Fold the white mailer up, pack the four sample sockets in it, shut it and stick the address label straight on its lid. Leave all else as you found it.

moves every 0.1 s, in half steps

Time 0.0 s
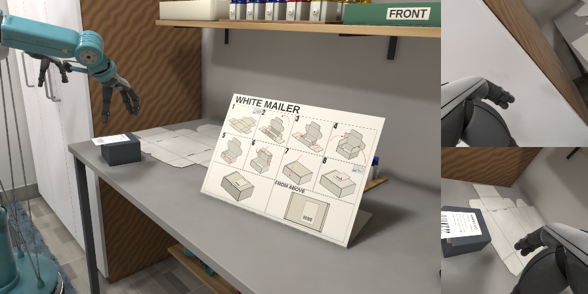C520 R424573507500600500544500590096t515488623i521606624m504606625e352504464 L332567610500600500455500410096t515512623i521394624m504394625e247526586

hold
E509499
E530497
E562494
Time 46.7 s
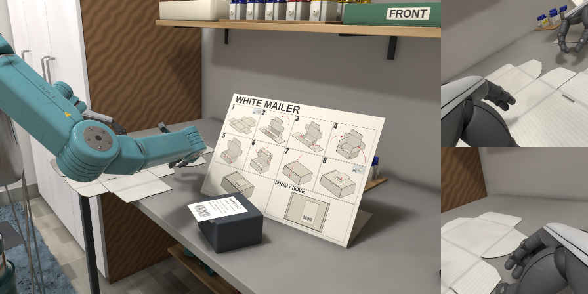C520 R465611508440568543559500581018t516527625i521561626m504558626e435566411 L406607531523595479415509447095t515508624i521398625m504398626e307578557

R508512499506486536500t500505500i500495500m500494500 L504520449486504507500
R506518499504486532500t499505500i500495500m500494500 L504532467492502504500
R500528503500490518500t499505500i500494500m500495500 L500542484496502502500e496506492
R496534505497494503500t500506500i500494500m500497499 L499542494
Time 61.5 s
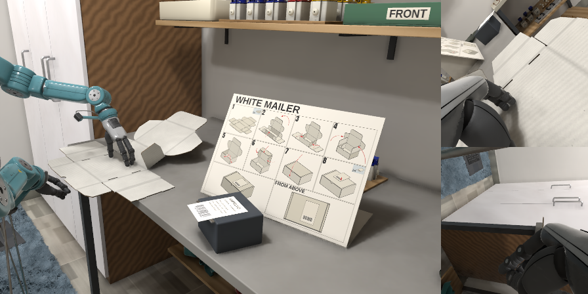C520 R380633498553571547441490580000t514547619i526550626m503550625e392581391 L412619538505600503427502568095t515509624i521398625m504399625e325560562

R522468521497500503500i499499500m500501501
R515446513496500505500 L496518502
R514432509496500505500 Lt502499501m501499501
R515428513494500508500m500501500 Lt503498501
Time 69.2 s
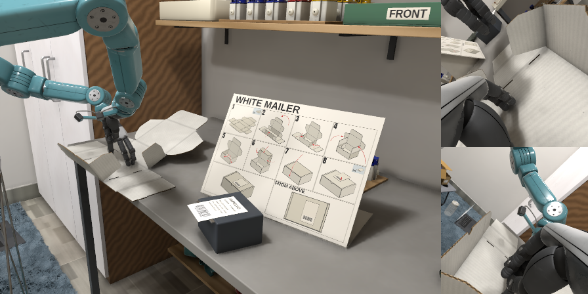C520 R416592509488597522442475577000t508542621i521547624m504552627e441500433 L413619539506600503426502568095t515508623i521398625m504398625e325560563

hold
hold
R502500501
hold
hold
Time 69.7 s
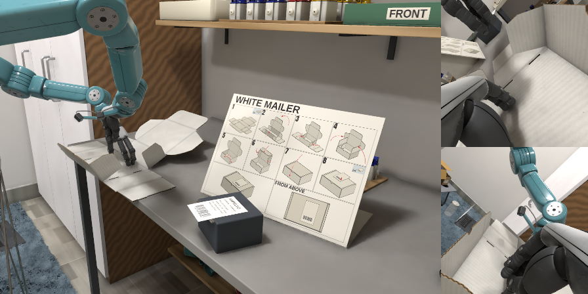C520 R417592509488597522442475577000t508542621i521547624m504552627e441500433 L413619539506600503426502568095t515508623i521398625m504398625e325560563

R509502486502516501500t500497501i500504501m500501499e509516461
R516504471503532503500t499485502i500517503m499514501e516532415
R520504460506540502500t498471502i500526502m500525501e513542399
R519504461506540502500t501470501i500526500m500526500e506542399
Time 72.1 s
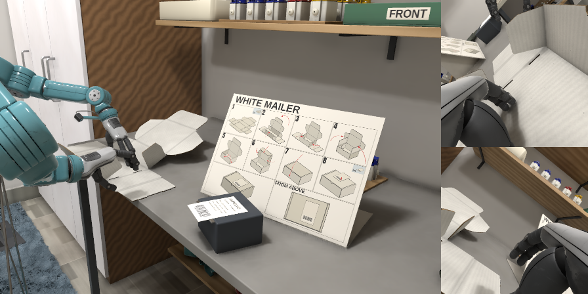C520 R433607472544575550563435542061t515509624i521584626m504584626e421551379 L413619539506600503426502568095t515508623i521398625m504398625e325560563

R508550484515530497500
R509562489511522496500
R510568498505512497500
R507562504 Lt502496501
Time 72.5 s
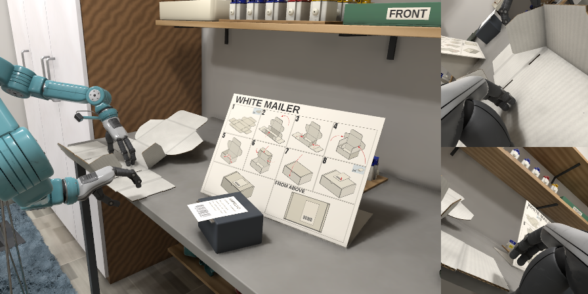C520 R435618469553569548567430526061t515509624i521584626m504584626e416562384 L413619539506600503426502568095t515508623i521398625m504398625e325560563

R505538504
R502516501
hold
hold
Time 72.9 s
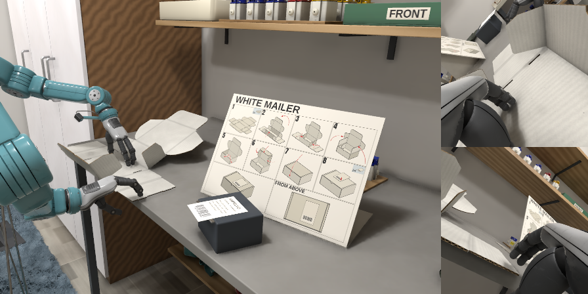C520 R436623470554569548567430525061t515509624i521584626m504584626e414565386 L413619539506600503426502568095t515508623i521398625m504398625e325560563

hold
R514500514 Lm502503502
R528500526e512500520
R536492529
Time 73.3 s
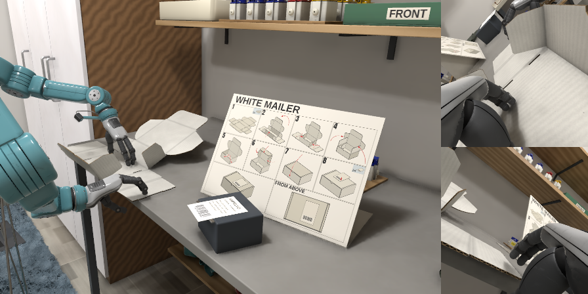C520 R439623473554569548567430526061t515509624i521584626m504584626e415565388 L413619539506600503426502568095t515508624i521398625m504398626e325560563

R531478523
R521448512 Lt501496501m502503501
R509422505
R496410507
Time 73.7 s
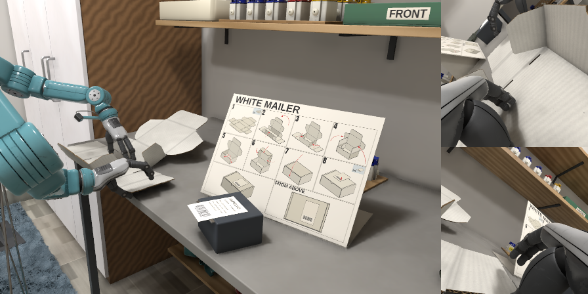C520 R442611475553570548567431526061t515509624i521584626m504584626e419560386 L413619539506600503426502568095t515508624i521398625m504398626e325560562

R490412515499500502500e519470490
R486414530496500505500e521480506 Lm502502500
R483420543492500506500t501502500e520490519
R478428555491500508500e518504538
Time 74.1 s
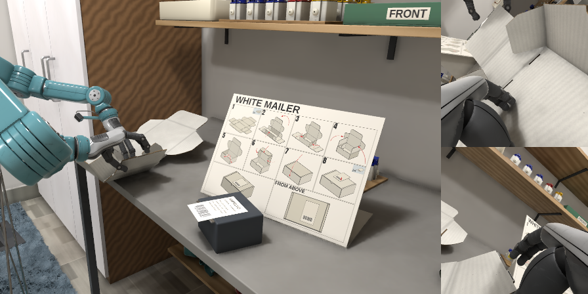C520 R439594482551573545570434528062t515508624i521584626m504584626e423556386 L413619539505600503426502568095t515508624i521398625m504398625e325560563

R471438564490498510500e517516555
R466450570490498510500e513526573 Lm501503501
R463460576490498510500t501504501e509534587
R461472579491498508500e500536598
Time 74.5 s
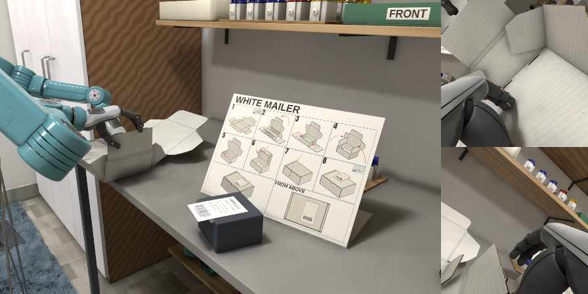C520 R431584496545580540573441534060t515509625i521584626m504584626e425561401 L413619539505600503426502568094t515508624i521398625m504398625e325560562

R454482578492498509500e493534603
R451492579494500508500t501502500e482532604
R455498567495500506500e479526589
R495500509499500502500
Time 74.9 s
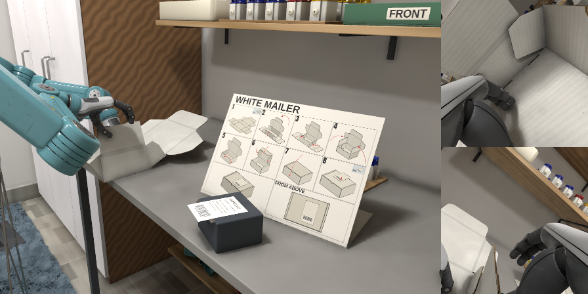C520 R422583510541583537576446537058t515512625i521584626m504584626e423567421 L413619539505600503426502568094t515507624i521398625m504398625e325560562

R539502446504500495500t502500500
R559514412509502492500t501499500
R558528408510502490500t501498500e511458377
R553544414510502490500e500456389
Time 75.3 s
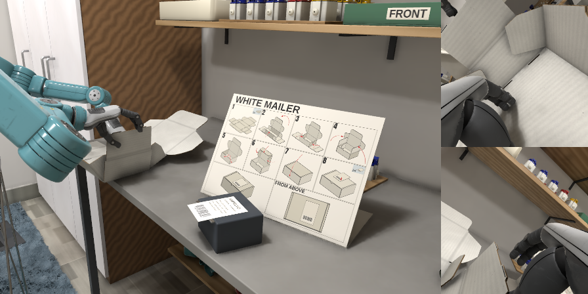C520 R433586493546579541573440533059t516511625i521584626m504584626e425562402 L413619539505600503426502568094t515507624i521398625m504398625e325560562

R546558419510502490500t500498500e492462406
R534568424510502490500t499499500 Lm501503502
R519566430509502492500
R490548440507500495500
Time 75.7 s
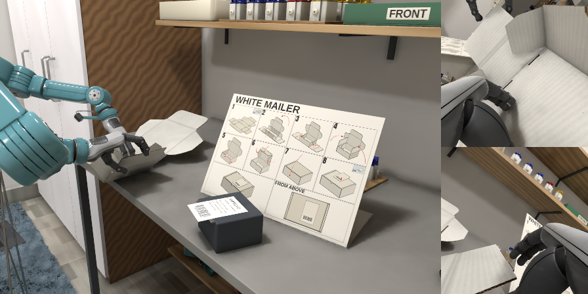C520 R439599478551573546569433528060t515510625i521584626m504584626e422556385 L413619539506600503427502568094t515507624i521398625m504398626e325560562

R471526450503500497500
R476510470
hold
Lm502502501
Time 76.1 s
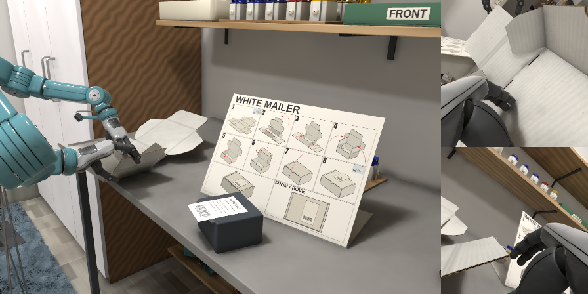C520 R435601472552572546569433527060t515510625i521584626m504584626e419555381 L413619539506600503427502568094t515507624i521398625m504398626e325560562

hold
hold
R494488513493486499500 L493500499t500491502i500506500m500504500
R487474523486472499500 L492480501t500492501
R484468526483466499500 L491460508499498502500i500505500
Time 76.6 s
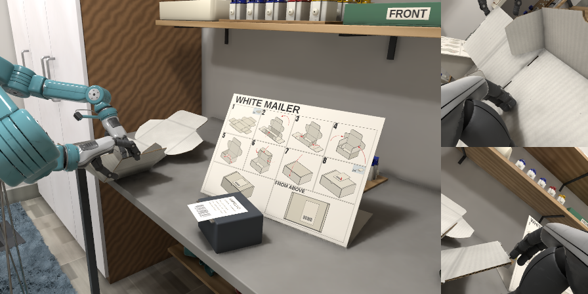C520 R433598475548574547565434537060t515510625i521584626m504584626e421552380 L412618539504600503427501568084t515501625i521404625m504401626e324559563

R484468526483466499500 L486450517496494502500i500505500m500504499
R486470527481466498500 L473458532492488501500t500497499i500505500m500504499
R487472528481466498500 L462466546489484501500i500505500m500505500
R487474531483466499500 L456474554486482501500t500496500i500505500m500506500
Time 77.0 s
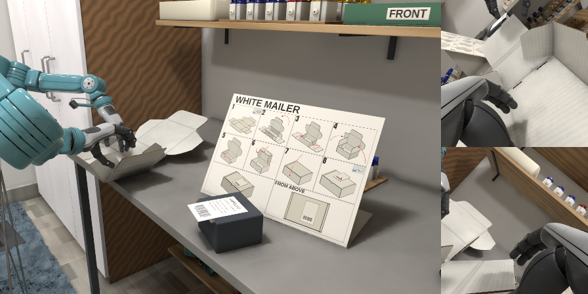C520 R430592480537580547552440560060t515510625i521584626m504584626e424545378 L407609545504600499422504562075t516497624i521409625m504406625e317557569

R490478531483466499500 L454476556487480500500t500495500i500505500m500505500
R495484532480466499500e522466511 L453478557487480500500t500494500i500505500m500505500e437486529
R498486534480466499500 L453478557486480501500i500505500m500505500
R499488536483466499500 L456478557484480500500t500495500i500505500m500505500
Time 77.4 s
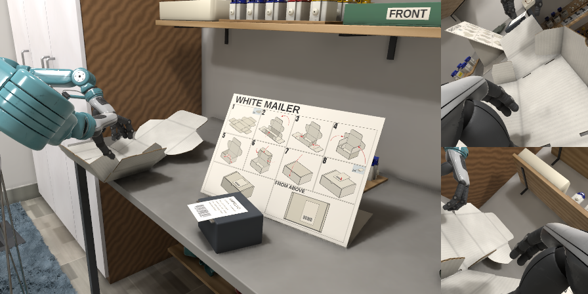C520 R428588487527586544535449579060t515510625i521584626m504584626e429538380 L397604556505599490413509549062t516491624i521416625m504413625e304554575

R499492536483466499500 L458482554484478500500t500495500i500505500m500505500
R501492537483464499500 L468484549484478500500t500495500i500505500m500505500
R501492537482464500500 L479490545484476500500t500496500i500505500m500505500
R502494538482466500500 L488496540483476502500t500496500i500505500m500505500
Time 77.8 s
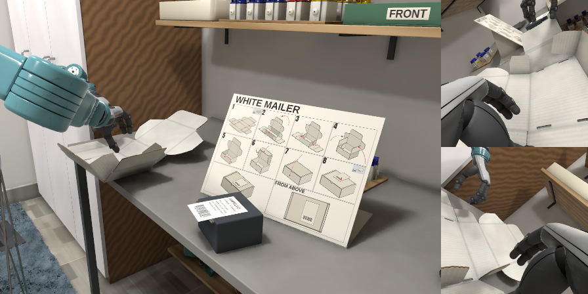C520 R428587494517591538512459591060t515510625i521584626m504584626e434533386 L390600566508598479407514533051t516486624i521422625m504419625e295553577

R500494538481466498500 L492500535483476502500t500496500i500505500m500505500
R500494538481466498500 L493500533484476500500t500496500i500505500m500505500
R498496540480466499500 L495502532484476500500t500496500i500505500m500505500
R496502543482466500500e530422592 L497502532484476500500t500496500i500505500m500505500
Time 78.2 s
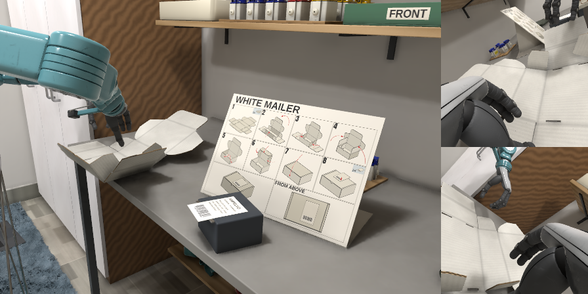C520 R427586502510595529489472595060t515510625i521584626m504584626e440523399 L389600573512595469402517515040t516481624i521428625m505425625e291553577

R496506546482468500500e523412604 L499504530484478500500t500496500i500505500m500505500
R497510542484474497500e512422603 L500502526487482500500t500496500i500505500m500505500
R494512536488478498500e502436589 L502502520490484500500t499496500i501505500m500505500
R496516533488482498500e497462580 L503504515492486501500t499496500i501505500m500505500
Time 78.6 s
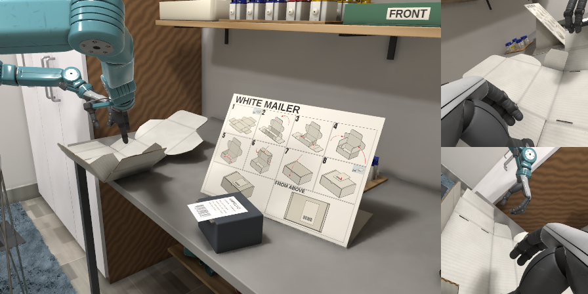C520 R426588511506598520469483594060t515510625i521584626m504584626e443508419 L389600578516591462402517499029t515477624i521435625m505432625e290554577

R497518542488480498500e497502567 L504504517492486501500t500496500i500505500m500505500
R488530555486474499500 L506508521487482500500t500496500i500505500m500505500
R482538566483468499500 L512512526486478499500t500495500i500505500m500505500
R481550570482466500500 L517518527484476500500t500495500i500505500m499505500
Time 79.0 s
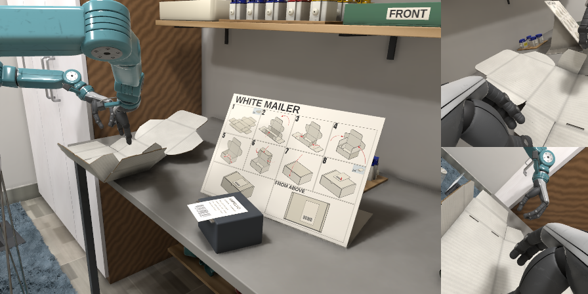C520 R424594521505599511453493588060t515510625i521584626m504584626e442515433 L391602582521588457402517485018t515472624i521441626m505438625e291555576

R483560561484470500500 L522520526484476500500t500495500i500505500m499505500
R488576540490480500500 L525522523484476500500t500495500i500506500m500505500
R495586519e474562541 L526524522484476500500t500495500i500506500m500505500
R501588506e478558523 L528526523486476499500t500495500m500505500
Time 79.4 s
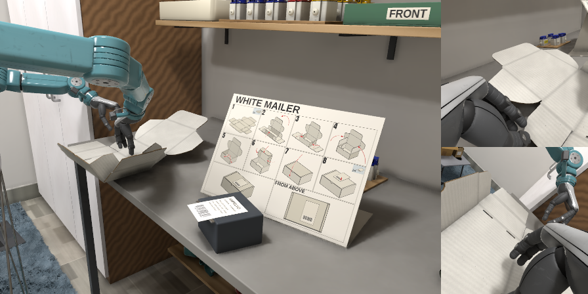C520 R421609530503600503440500580060t515510625i521584626m504584626e437530447 L396606587529582451407513467005t515466624i521447626m504444625e296558574

R502576501501500498500e480552515 L526530522487478500500t500495500m500505500
R500554500 L521538515490484500500t500495500m500504500
R500532500 L515540507494490501500t500495500
L509544502t500496499i500503499m500502499
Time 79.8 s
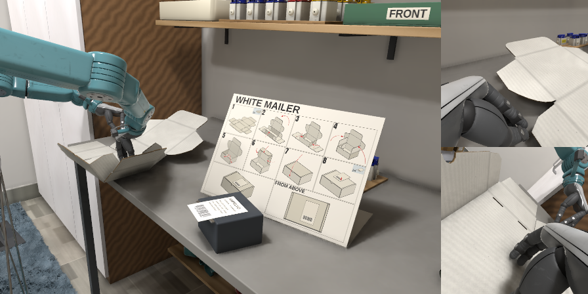C520 R421619531504600504440499580061t516508625i521583626m504584626e433537449 L401613590535578449411511455000t515461625i521449626m504449625e302561570

L507538501t502480492i498514494m501507497
L504522501t503474488i498518491m501509495
Lt503479491i499515493m500506497
Rt499503500i499502500 L500502503t502488495i501509496m500502499
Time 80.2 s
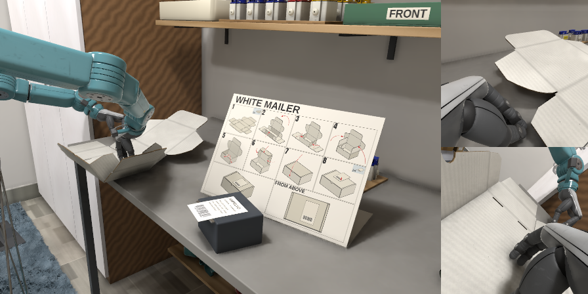C520 R421619531504600504440499580062t516508625i521583625m504584626e433537449 L401618590535578449411511455000t514457624i519450625m504452624e305563568

Lt502497498i502503499m500499500
Rt499504500m501500499 Lt501500499i503501500m500498501
Ri500503500
hold
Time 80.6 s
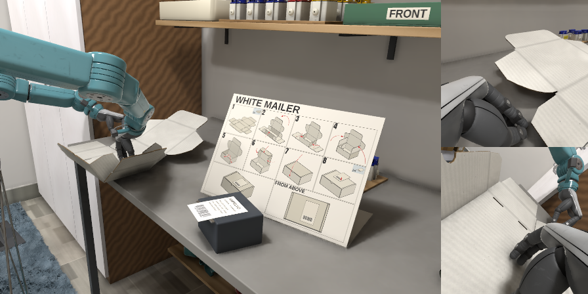C520 R421619531504600504440499580061t515508624i521584625m504584625e433537449 L401618590535578449411511455000t514459623i522449626m504450625e305563568

Rt499504500 L505502504
Rt499504500 Li500502499
Rt499505500 Lm500501500
hold
hold
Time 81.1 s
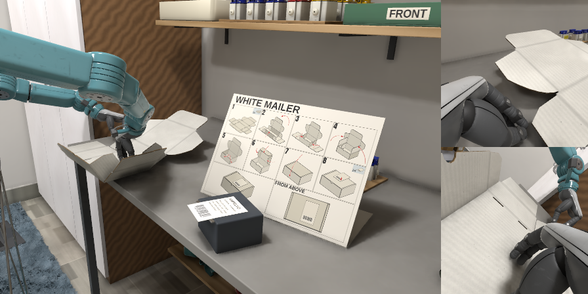C520 R421619531504600503440500580061t515508624i521584625m505584625e434537449 L402618590535578449411510455000t514459623i522449625m504451625e306563568

Rt498505500 L513502487t501498500
L522498474500502500500
L509486464499506502500i499502499e487492510
L490472461499512504500
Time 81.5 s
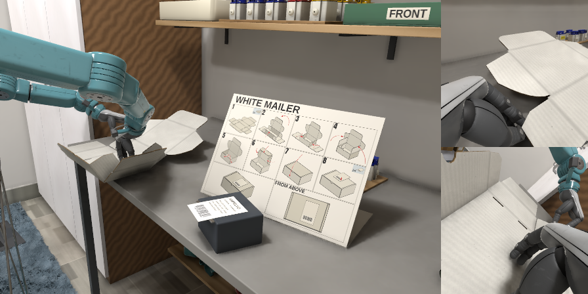C520 R421619530504600503440500580061t515509624i521584625m505584625e434537449 L404617585534579448411510456000t514459624i522449625m504451625e305562569

Rt498505500 L483462458501516506500t502491497i499506498m501502499
Ri499502501 L488460451503522505500t501497499i500503499m500500499
Rt498506500 L498466449506528505500t502492497i499507497m500502498
L505476450510532503500t503477489i498517492m501507495
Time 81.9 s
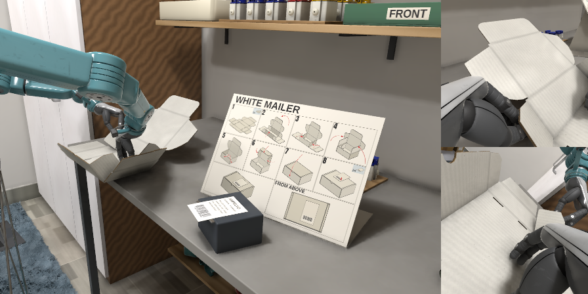C520 R421619530504600504440499580061t515509624i521584626m505584625e434538449 L401609575523581447405508470000t514458623i522450625m504451624e300559573

L515482450516532500500t506463479i497526486m501512493
L521490450520532498500t507463478i497527485m501512493
Ri500503500 L524498452525528497500i498527484
L528504456529522496500
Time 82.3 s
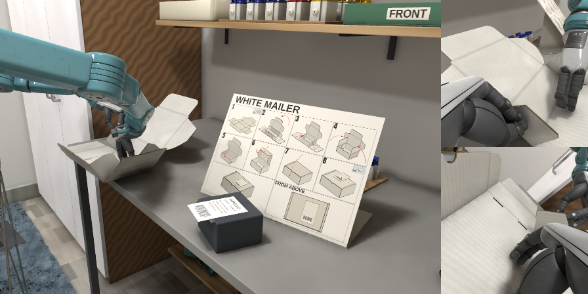C520 R421619530503600504440499580061t515509624i521584626m505584625e434538449 L404607565513588455401511493000t513453622i521452625m504451624e305557573

Rt498506500 L531512459531518494500i497525485
Ri500503499 L535520461531518494500t507470481i498521487m502511494
L538534464529516496500t506477486i499517491m501508496
L537536468527514499500t504484491i499512494m501505497
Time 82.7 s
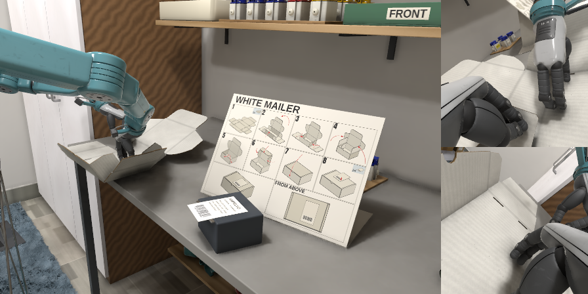C520 R421619530504600503440500580061t515509624i521585625m505584625e433537449 L410611557512596474401514509000t512453621i520452624m502451624e311558570

L514504480517508498500t503491495i501507497m501503499
Rt498506500 L485464493t503498498i504503499m501500500e479482522
L459446505503496497500t502504500i504499501m501498501
Ri500501501 L443448510504492495500i501498501
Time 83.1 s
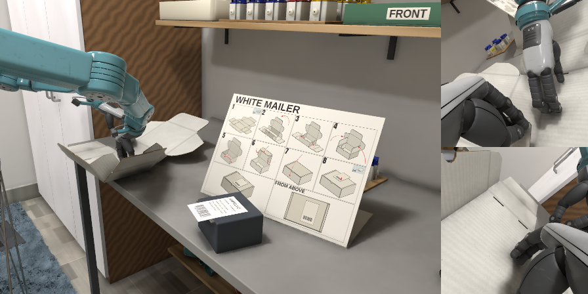C520 R421619530504600503440500580061t515509624i521585625m505584625e434537449 L408606555512598482402515513000t513456621i523451625m503450625e308556573

L424464520508486491500
L405482531511480486500
L394490535514478483500t502486494i499509496m500505498
L392494533514478483500t504472485i498518490m501510494
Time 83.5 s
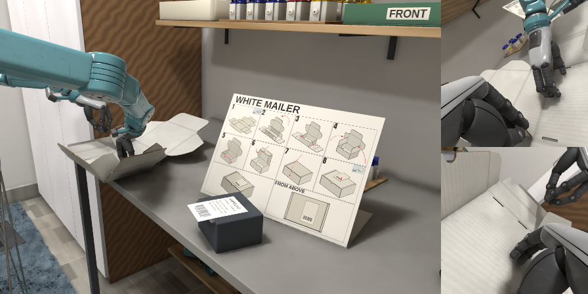C520 R421619530504600504440499580061t515509624i521585625m505584625e434537449 L390600560523597492403524502000t513457621i523453625m503450625e284553576

L394504525513478485500t505469482i497519489m502512494
L395516512509478489500t504479489i500512493m502508496
L399532494507482495500t504487493i503506497m501506497
L404544481503484500500t503494497i505500501m500504498
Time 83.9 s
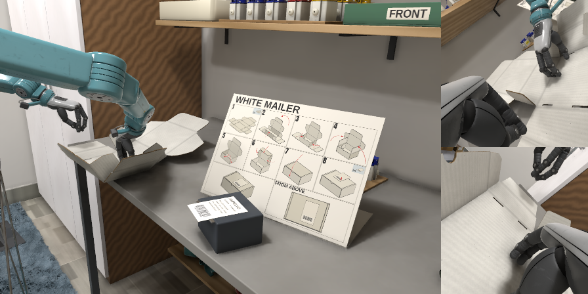C520 R421619530504600504440499580061t515509624i521585625m505584625e434538449 L368603563532595504406532489000t510453619i520456623m501449625e260550571

L412552472502484501500t502502500i504495503m502501500
L421552467503484500500t499508502i501491504m501499501
Ri500501500 L446546456508486494500t499507502i500494502m501500500
L469540446513488487500
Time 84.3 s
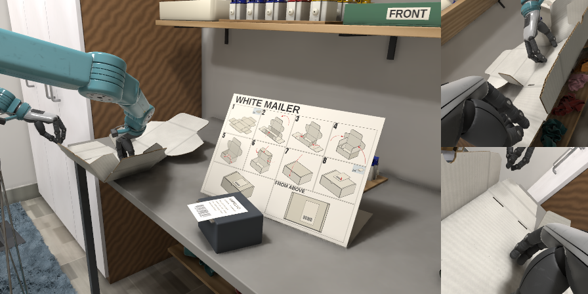C520 R421619530504600504440499580061t515509624i521584625m505584625e434538449 L352612556533594509408535480000t512458620i524449626m503449626e246553559

L486536442515490484500t500495499i499504499m501503499
Rt498507501 L491534441515490484500t503479491i496516493m501508496
L494532441517490483500t505466480i496524486m501513492
L494530444515490484500t505471482i495516490
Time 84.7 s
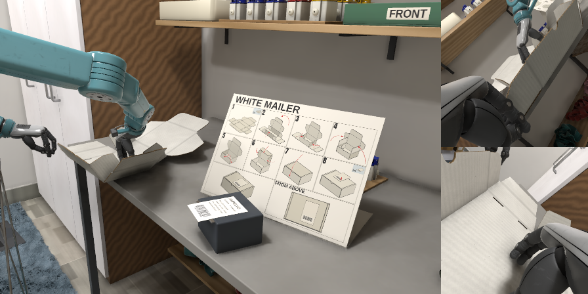C520 R421619530504600503440500580061t515509625i521584625m505584625e434537449 L350619544543587522415548478000t513452619i522459622m505448626e240567530

L496520463510494490500t502481489i499507496m499511494
Rt500506499i500496500m500498500 L500508487504498498500t502488494i501503499m494510496
Rt501513499i500490500m500495500 Lt502496498i504500502m496508497
Rt501521497i500485499m500493499 Lt503503501i505495503m502505498
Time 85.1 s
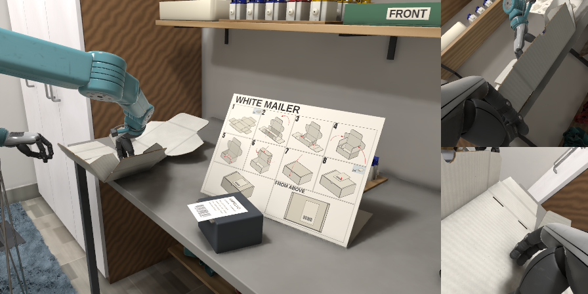C520 R421619531504600503440500580059t515509625i521583625m505582625e434537449 L350621539546584527417552478000t509451618i522459622m501446627e239570515

Rt501520498i499488500m500495500 Lt501508503i502491504m502503499
Rt501512499i500494500m499500500
Rt500499500i500501500m500503501 L507500501m501502499
Rt500493500i500504500m500504500 L525492498497502503500
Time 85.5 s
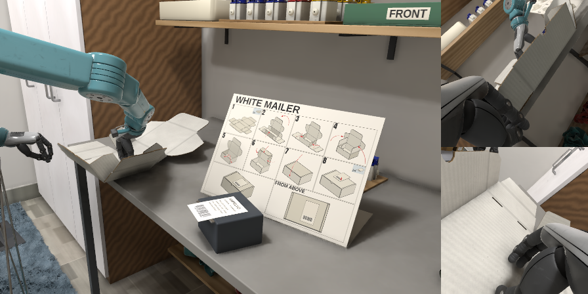C520 R421619531504600504440499580040t515523623i521576625m504579625e433538449 L350621539546584527417552478000t511457620i523452625m503448627e240570516

Rt500491501i500505500m500503500 L544482500495506506500i499499501
Rt500490501m500502500 L543478520498516506500t501487494i498508496m501506496
Ri500506501 L534478541499524504500t503473486i497519490m501512493
Rt500489502m500501501 L538476549497528503500t504470482i497520488m502513492
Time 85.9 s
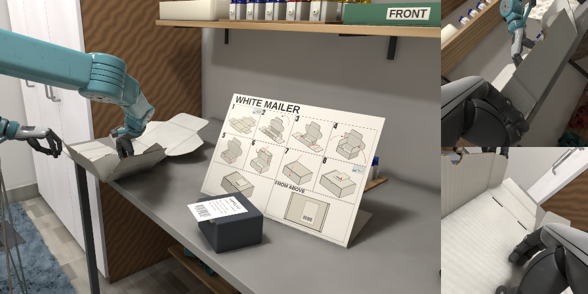C520 R421619531504600504440499580042t515522623i521576625m504582625e433538449 L358617542546586522414549486000t510453619i521458622m501449626e245569536

Ri500507501 L546476545497528503500t503479488i499511494m503510494
Rt500490501m500501500 L555478534497528503500t502487493i501503499m503509496
Rt500490501 L559482523496528502500t501494497i503498502m503507497
L563486508494528501500t500502500i503494503m503504498
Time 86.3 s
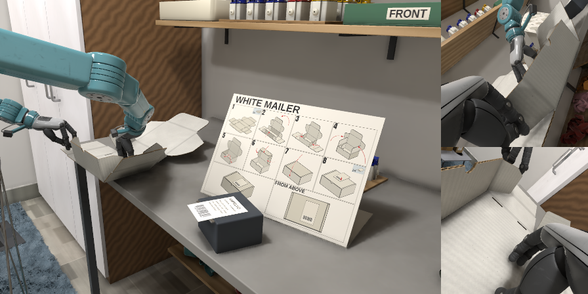C520 R421619531504600504440499580046t515520624i521578625m504583625e433538449 L368612549547588511412547502000t511452619i522460622m502447626e256562559

L563490495496528502500t499507502i501491504m502503499
Rt500490501 L557492484498530506500
L547494477501534508500
L538496472504536511500i500497501m500501499
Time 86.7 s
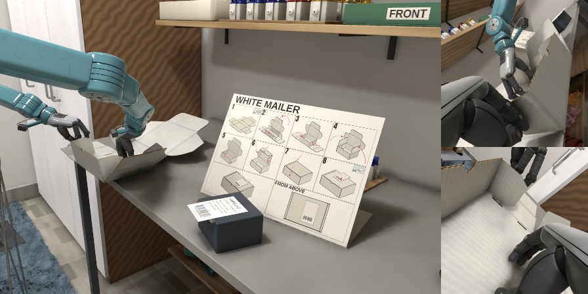C520 R421619531504600504440499580046t515520624i521578625m504584625e433538449 L380611546545589499413544521000t510457620i523453625m503449626e272556572

L534500468505534512500
L528502463507534511500
L522506461507536511500
L515510460507536511500i500498501
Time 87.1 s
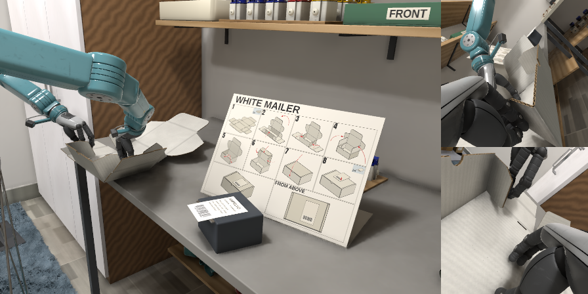C520 R421619531504600504440499580046t515520624i521578625m504584625e433538449 L385611538537592493418536544000t510457620i522454624m503449626e289545581

L510512462508534512500
L502516463508534512500
L500512469510532510500i500499500
L503486490506520508500
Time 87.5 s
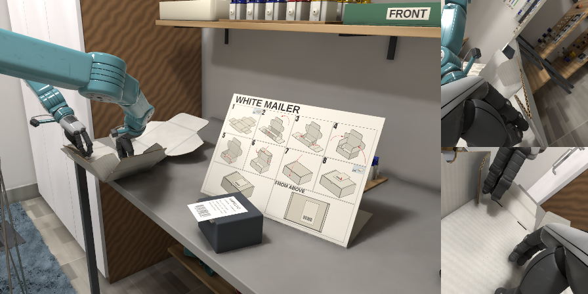C520 R421619531504600504440499580046t515520624i521578625m504584625e433538449 L385614531529595491429527565000t510457620i522453624m503449626e307533583

L510458510
L510438526
L506430533m501502499
L504424542t499501500
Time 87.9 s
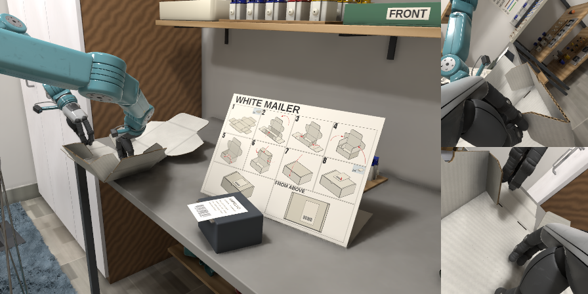C520 R421619531504600504440499580046t515520624i521578625m504584625e433538449 L387602535527596492431525567000t510457620i522453624m503449626e311517585

L502428545t499501501i499500500
L502454533
L501482514i500501500
Lm500502499
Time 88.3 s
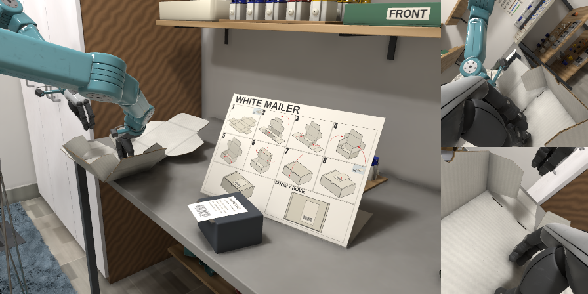C520 R421619531504600504440499580046t515520624i521578625m504584625e433538449 L386592541527596492431525567000t510457621i521452625m504449626e311502584

Lt499501500
L503502500
hold
hold
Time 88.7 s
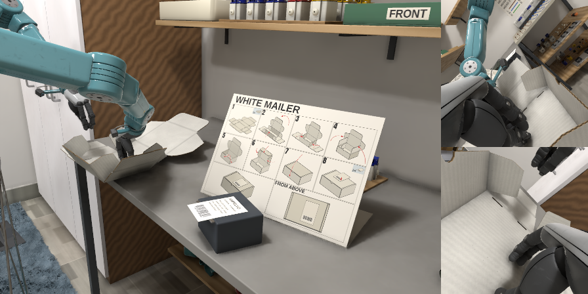C520 R421619531504600504440499580046t515520624i521578625m504584625e433538449 L387592541527596492431525567000t510457620i522453625m504449626e312502583

L503502500
hold
L503502500
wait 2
L488502508496486499500t499501500i499500500m500501499
L476504517494470498500t499509502i501492502m500493501
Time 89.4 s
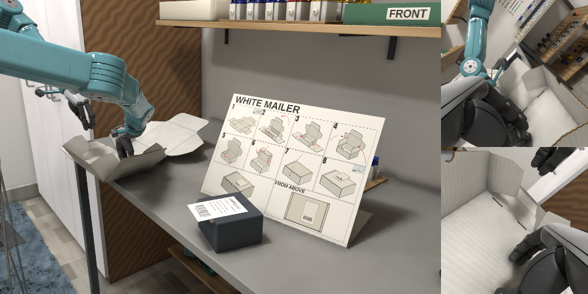C520 R421619531504600504440499580046t515520624i521579625m504584625e433538449 L386592541527596492428526565000t510457620i522453625m504449626e309504584

L465506523494462498500t499524502i501476503m499478502
L467504525494462498500t500532502i501466502m500470501
L467504525494462498500t502525501i499474500m500479499
L468504526494462498500t503514500i499484498m501487498
